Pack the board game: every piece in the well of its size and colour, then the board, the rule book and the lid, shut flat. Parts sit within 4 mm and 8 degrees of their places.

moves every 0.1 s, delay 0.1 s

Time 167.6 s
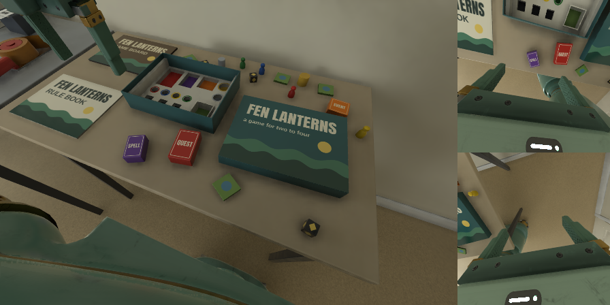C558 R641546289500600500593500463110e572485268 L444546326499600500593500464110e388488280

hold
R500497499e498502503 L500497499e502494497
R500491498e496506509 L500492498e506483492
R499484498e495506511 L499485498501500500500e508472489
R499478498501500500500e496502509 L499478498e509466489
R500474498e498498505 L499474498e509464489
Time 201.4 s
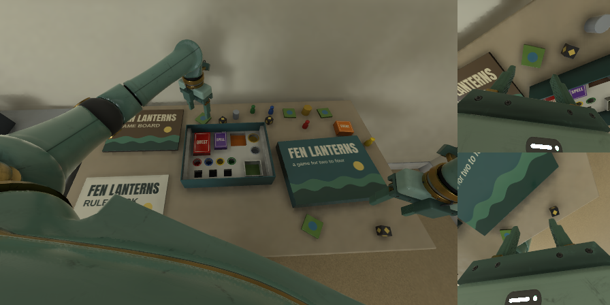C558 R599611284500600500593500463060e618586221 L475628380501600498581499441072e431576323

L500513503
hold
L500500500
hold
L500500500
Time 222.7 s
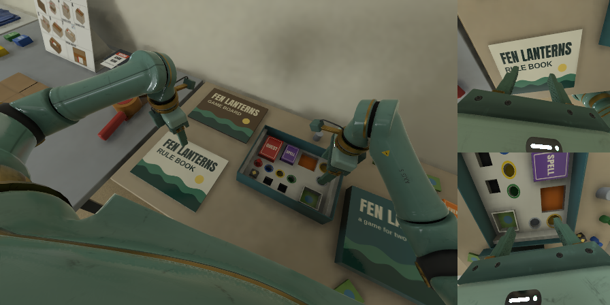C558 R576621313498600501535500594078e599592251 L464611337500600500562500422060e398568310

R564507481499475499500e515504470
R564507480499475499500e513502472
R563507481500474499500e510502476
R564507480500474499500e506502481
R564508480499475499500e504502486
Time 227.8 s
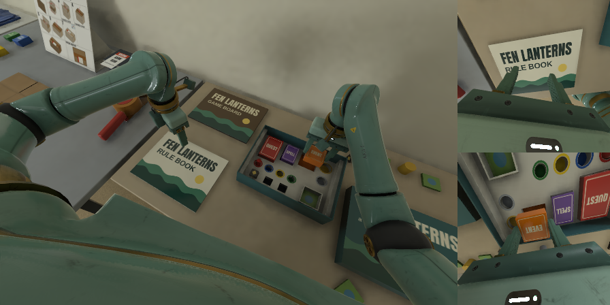C558 R572626329500600499413501549055e579594261 L464611337500600500562500422060e398568310

hold
hold
hold
hold
R501502500
R501504500499500501500
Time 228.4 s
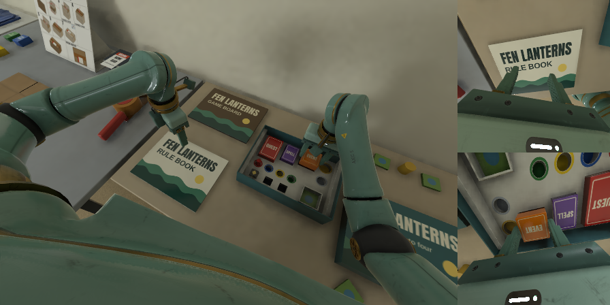C558 R571631329501600499413501549055e575597260 L464611337500600500562500422060e398568310

R501506500
R500508500
R500510500
R499510500
R500507499
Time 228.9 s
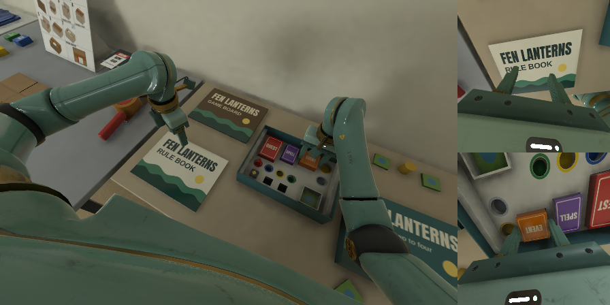C558 R572635329500600498413500549055e573597260 L464611337500600500562500422060e398568310

hold
hold
hold
R500500500500500500510
R500500500500500500508
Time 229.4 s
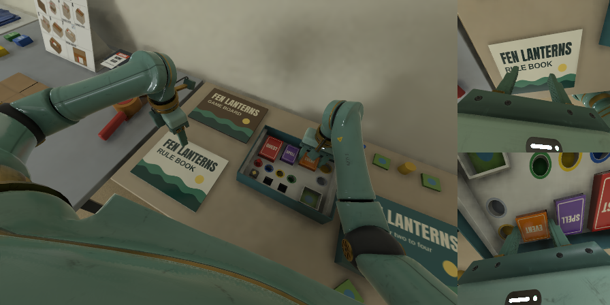C558 R571637329500600499413501549055e572598259 L464611337500600500562500422060e398568310

hold
hold
R500493499e508497501
R500481499
R510470498500496500493
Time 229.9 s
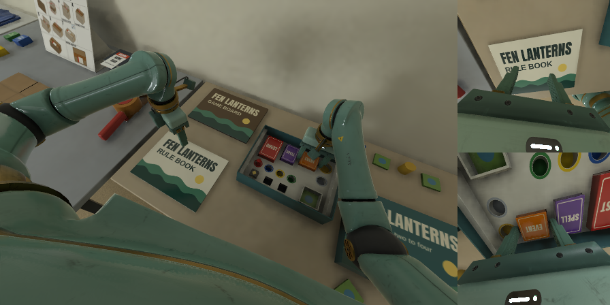C558 R571635329500600499413501549063e573598259 L464611337500600500562500422060e398568310

R527465495500489500500
R546470492500482500500
R560483489500476501500
R566494488499474501500
R567497488499473500500
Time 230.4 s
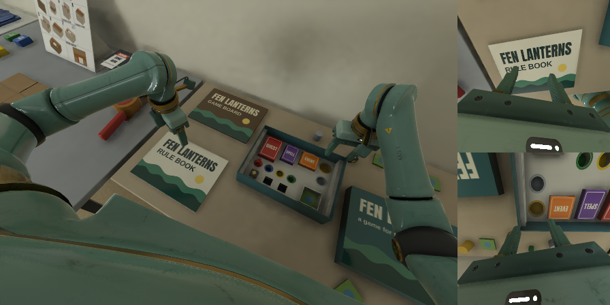C558 R592622326500600499403500523056e592591258 L464611337500600500562500422060e398568310

R567497488500474500500e525491489
R567497488500474500500e516493493
R567497488500473500500e512491498
R567497488500473499500e510488503
R558498489500477499500e506488507
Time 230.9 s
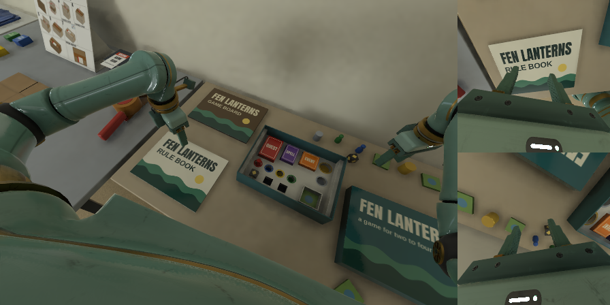C558 R627621320499600499403499475056e604585254 L464611337500600500562500422060e398568310

R544498491500483499500e503489509
R527499495500489499500e501492507
R511499498e499497504
hold
hold
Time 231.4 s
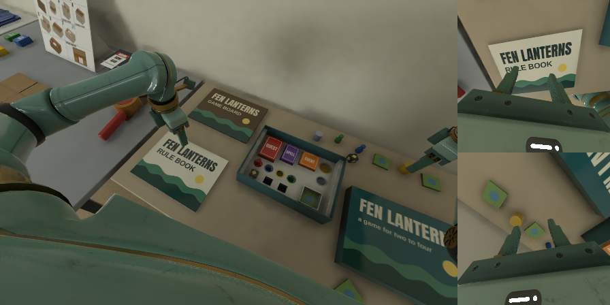C558 R643621317499600500412499453056e606580257 L464611337500600500562500422060e398568310

hold
hold
hold
R500500500
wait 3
B499497503
B498488509
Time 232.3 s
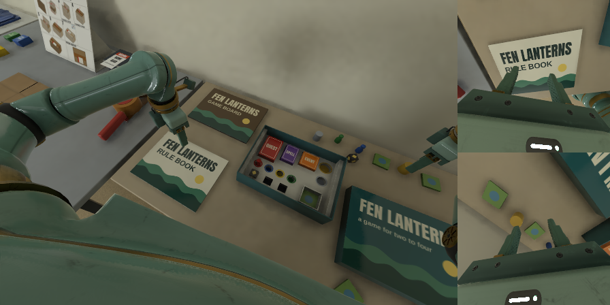C558 R643621317500600500411499454056e606581258 L464611337500600500562500422060e398568310

B496476518
R502500499 B494465526
B492457531
B492455532
B493458530
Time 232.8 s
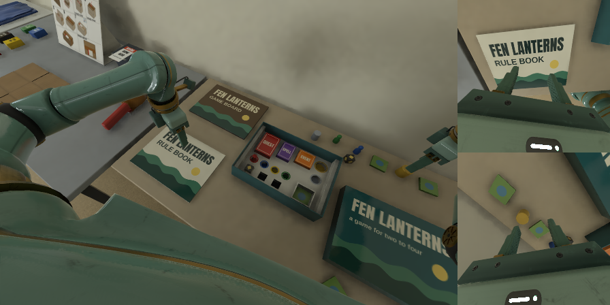C558 R643621317500600500411500454056e606580258 L464611337500600500562500422060e398568310

B494465525
B496476517
B498489508
hold
hold
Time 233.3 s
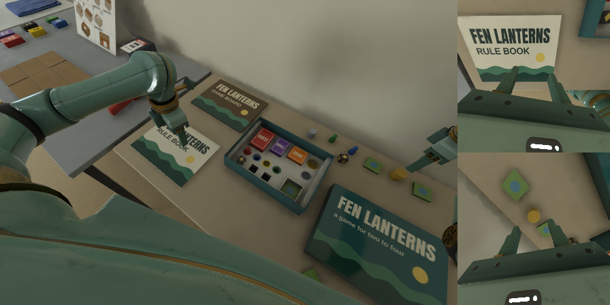C558 R643621317499600500411499454056e605580258 L464611337500600500562500422060e397568310

hold
hold
hold
hold
R500510500
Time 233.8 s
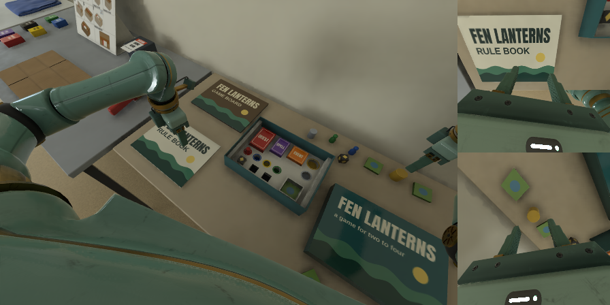C558 R643621317500600500411499454056e605580258 L464611337500600500562500422060e398568310

R500521499
R500529499e486509505
R501531499e485508506
R500528499
R500521499500500500460
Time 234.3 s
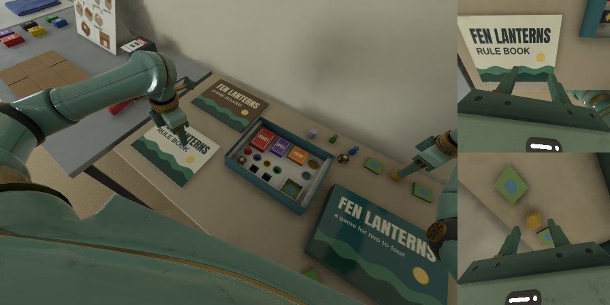C558 R643632317499600500411499454056e601583260 L464611337500600500562500422060e398568310

R500512500500500499460
R500504500500500499460
R500502500500500500490
R500502500500500500490
R500502500500500500490
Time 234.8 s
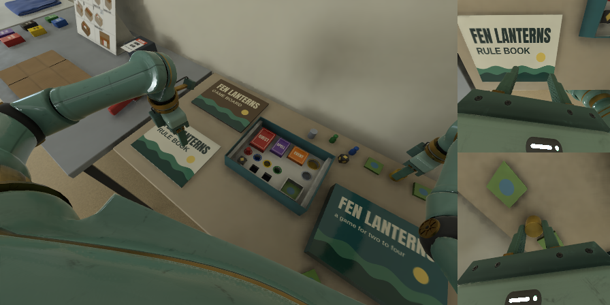C558 R644637317499600499411499454032e599584261 L464611337500600500562500422060e398568310

hold
hold
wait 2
R496490500500499500500
R489479501500498500500
R470473504500495500500
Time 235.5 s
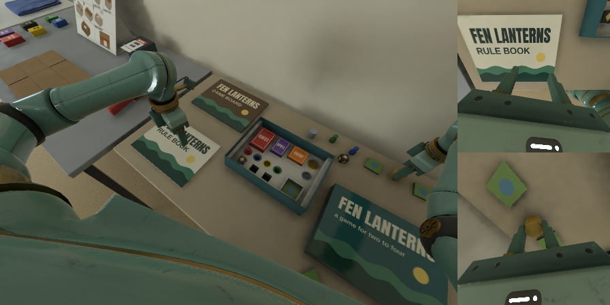C558 R643636317499600499411499453032e599584260 L464611337500600500562500422060e398568310

R449475506500491500500
R436479509500488500500
R434483510500488501500
R434484510499488502500
R433484509499488502500
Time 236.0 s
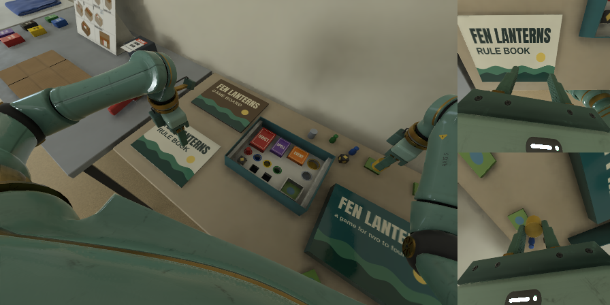C558 R619624321501600500420501440032e595591256 L464611337500600500562500422060e398568310

R432483509500488501500
R433485509500488501500
R437492509500489501500
R444501508500490501500
R462513505500493501500
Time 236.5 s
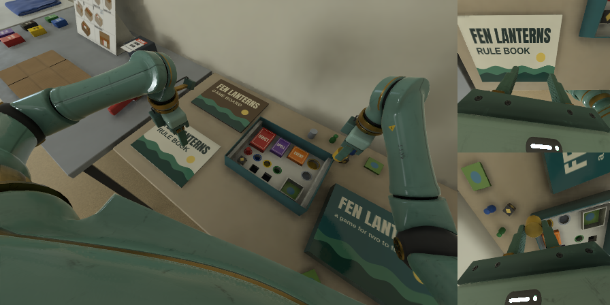C558 R585617325501600500434500425032e591590259 L464611337500600500562500422060e398568310

R481521501
R494516500
hold
R500500500
hold
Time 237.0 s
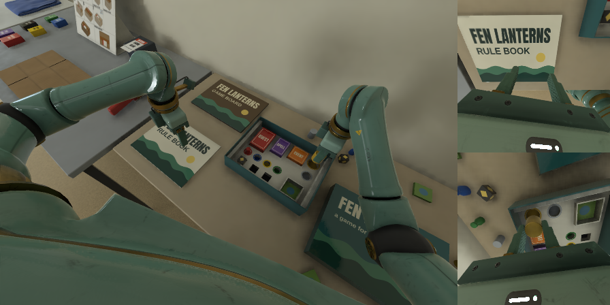C558 R574624327500600500439499421032e582595260 L464611337500600500562500422060e398568310

hold
hold
R501499499
hold
R501499499
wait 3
R500506500
